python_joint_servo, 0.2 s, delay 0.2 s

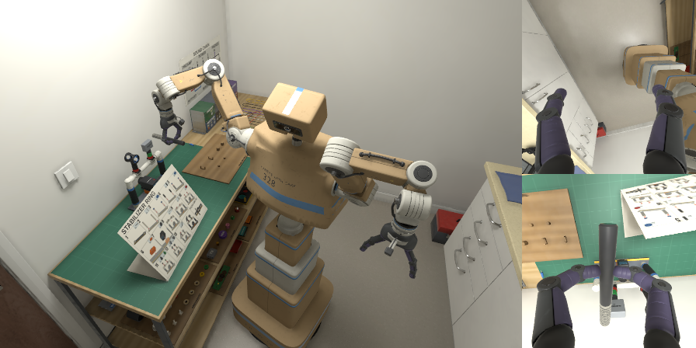R joints 19 144 -32 105 -71 49 79, 159 -581 332, 0 4 -100, 98 18 1, 14, tips 0 -18 129, 0 12 130. L joints 143 -13 81 114 84 55 -108, 222 453 385, 0 0 -100, 0 -100 0, 126, tips 0 75 146, 0 -74 147. Torso joints 524. Base. Camera 872 474 1164, -61 -46 -65, -61 79 1
right.servo_j([0.337, 2.511, -0.559, 1.830, -1.237, 0.860, 1.371])
right.gripper.move(0.014)
right.move_thumb(0.000, -0.018, 0.129)
right.move_index(0.000, 0.012, 0.130)
left.servo_j([2.498, -0.230, 1.411, 1.991, 1.466, 0.953, -1.892])
left.gripper.move(0.126)
left.move_thumb(0.000, 0.075, 0.146)
left.move_index(0.000, -0.074, 0.147)
torso.move(0.524)
base.move(0.000, 0.000, 0.000)

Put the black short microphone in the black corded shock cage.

right.servo_j([0.351, 2.514, -0.575, 1.831, -1.238, 0.859, 1.358])
right.gripper.move(0.000)
right.move_thumb(0.000, -0.001, 0.119)
right.move_index(0.000, -0.014, 0.111)
left.servo_j([2.502, -0.239, 1.396, 2.007, 1.465, 0.961, -1.908])
base.move(0.049, 0.016, 0.107)
